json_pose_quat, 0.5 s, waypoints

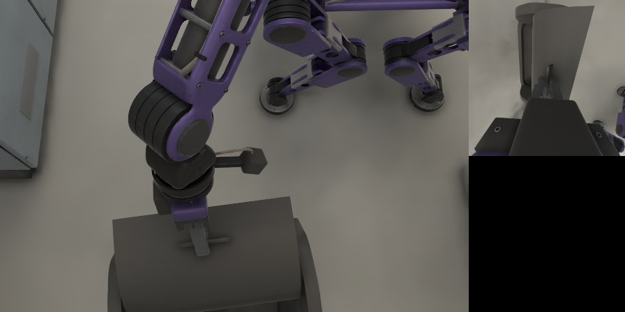R 361 648 563, -5 35 -94, 11 -93 -35, 13. Camera 303 755 1246, 2 -32 -95, -100 1 -2
{"arm": {"position": [0.361, 0.648, 0.563], "rotation": [0.178, -0.982, -0.061, 0.014], "gripper": 0.013}}

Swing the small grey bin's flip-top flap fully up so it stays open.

{"arm": {"position": [0.354, 0.621, 0.634], "rotation": [0.180, -0.982, -0.060, 0.013], "gripper": 0.071}}
